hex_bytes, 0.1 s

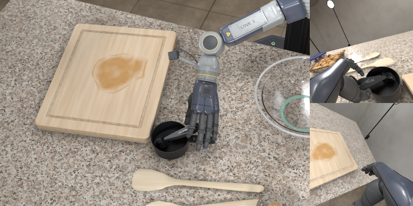R -179 1008 1338, 0 100 0, -93 0 -36, 96, tips 15 -12 123, 21 106 124, 4 106 125, -13 107 122, -28 104 102. L -29 1197 809, -33 90 -30, -7 29 95, 72, tips 21 -19 125, 21 -74 126, 4 -139 114, -15 -134 108, -36 -120 90. Camera 1264, -9 80 60, 99 11 0

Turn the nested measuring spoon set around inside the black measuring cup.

8008008008008008000008008008008008008008008008008008008008008008008488007FC8137AF7F5419800800800800800800800800800800800800800800800
